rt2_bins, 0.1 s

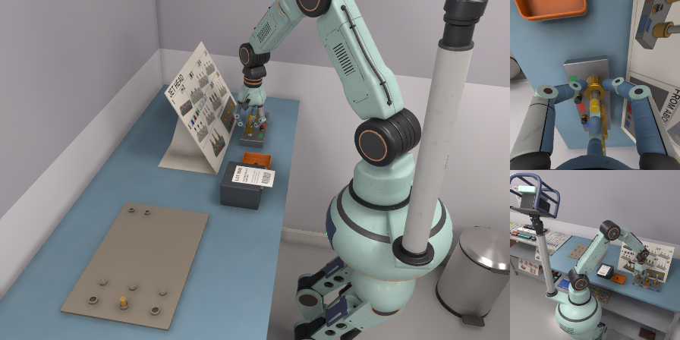R 352 -330 70, 0 -1 -100, 80 -60 1, 25, tips 0 -21 146, 19 10 146, -16 10 146. Base. Camera 209 908 807, 7 -80 -60, -99 -13 6

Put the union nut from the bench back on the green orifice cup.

0 128 128 128 128 128 83 237 128 128 128 128 128 128 128 128 128 128 128 128
